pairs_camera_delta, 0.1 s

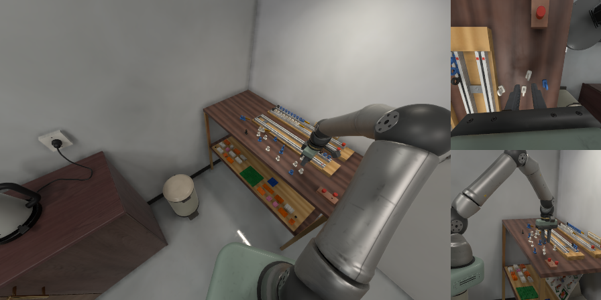R 400 60 807, 0 65 76, -73 52 -44, 22. Base. Camera 1544, 0 -66 -75

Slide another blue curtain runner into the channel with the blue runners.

position x=-41 y=+18 z=-1 rotation rx=+0.0 ry=-0.6 rz=-0.7 | base forward=+0 left=+0 turn_left=+0.0
